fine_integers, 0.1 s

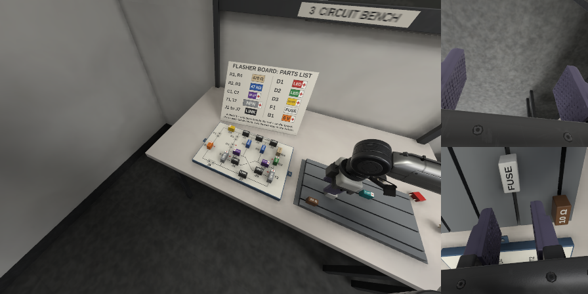R 257 -475 69, 0 0 -100, -66 75 0, 34. L 525 452 264, 0 0 -100, 64 -77 0, 94. Base. Head -25 52. Camera 228 -32 558, 56 -26 -79, -42 -91 0
25745,-47450,6878,-11017,29419,27,3419,52520,45186,26372,29528,10699,58,9400,0,0,0,-4354,9056

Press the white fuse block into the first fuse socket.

23510,-49164,6178,-10335,29667,-28,3419,52574,45216,26419,29539,10703,61,9400,3,-2,-3,-4349,9057
